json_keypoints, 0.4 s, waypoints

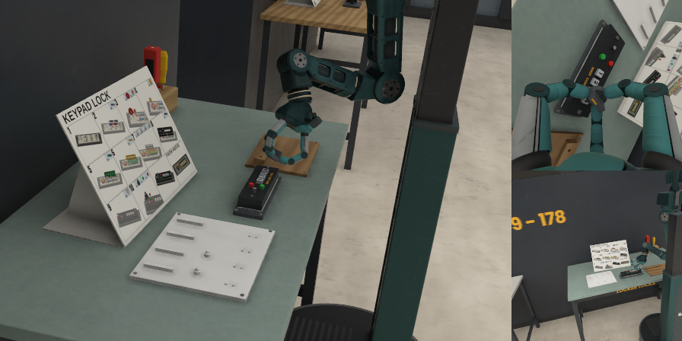R 254 208 91, 32 49 -81, 93 2 38, 25, tips 0 -21 136, 18 10 135, -18 10 136. Base. Camera 1 1753 744, 17 -90 -40, -97 -22 9
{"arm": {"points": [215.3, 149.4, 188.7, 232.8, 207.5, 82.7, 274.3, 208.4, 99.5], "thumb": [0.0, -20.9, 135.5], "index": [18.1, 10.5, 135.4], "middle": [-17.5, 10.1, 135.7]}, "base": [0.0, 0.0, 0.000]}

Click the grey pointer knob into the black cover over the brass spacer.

{"arm": {"points": [223.6, 154.8, 179.9, 247.8, 216.4, 78.6, 267.0, 230.9, 96.4], "thumb": [0.0, -18.7, 134.1], "index": [13.2, 5.5, 132.4], "middle": [-12.6, 6.1, 132.7]}, "base": [0.2, 0.0, 0.000]}
